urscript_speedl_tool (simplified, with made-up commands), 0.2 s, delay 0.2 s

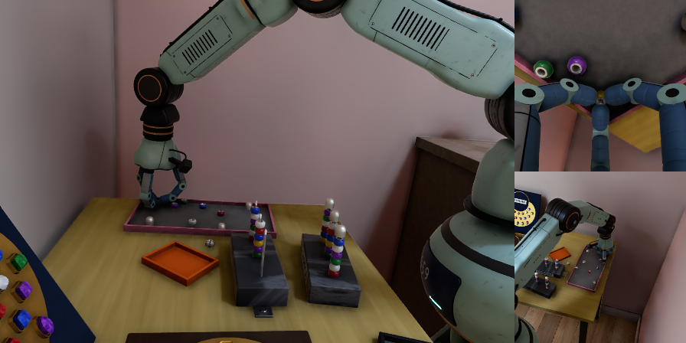R -191 321 760, -3 100 7, -94 -1 -34, 10, tips 0 -13 133, 12 7 133, -11 7 133. Base. Camera 1150, 3 29 96, 100 -9 0

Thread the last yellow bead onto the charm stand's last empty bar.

speedl(in_tool([0.074, -0.028, -0.110, 0.02, 0.02, -0.21]), a=5)
rq_move(255)
set_thumb([0.000, 0.000, 0.000])
set_index([0.000, 0.000, 0.000])
set_middle([0.000, 0.000, 0.000])
set_base([0.000, 0.000, 0.00])
